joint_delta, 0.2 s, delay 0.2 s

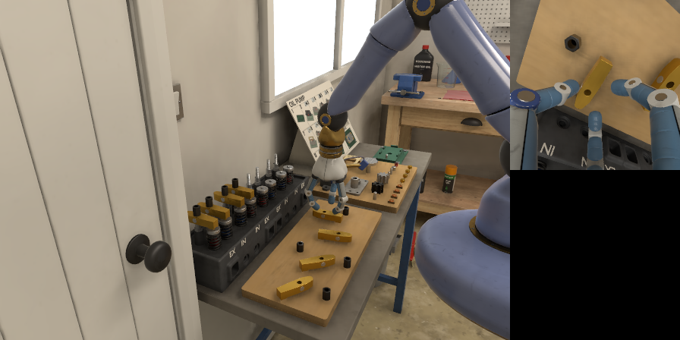R joints 12 35 2 113 -3 32 -102, 480 -80 69, 1 -1 -100, -7 100 -1, 43, tips 0 -30 147, 26 15 146, -26 15 146. Torso joints 578. Base. Camera 141 823 594, 49 -77 -40, -85 -52 -3

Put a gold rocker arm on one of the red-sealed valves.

R503537502500498461501501i500500500m500500500 B500500500
